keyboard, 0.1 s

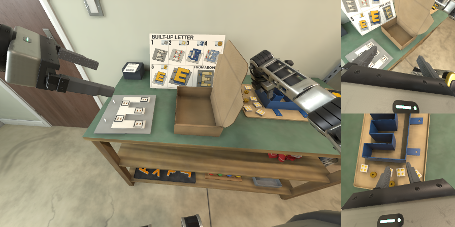R 465 376 500, 58 80 12, 20 0 -98, 42. L -158 144 252, 63 62 47, 56 6 -82, 110. Base. Head -9 46. Camera 468, 0 72 69, 100 0 0

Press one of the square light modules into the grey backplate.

R> d1 f6 w1 e1
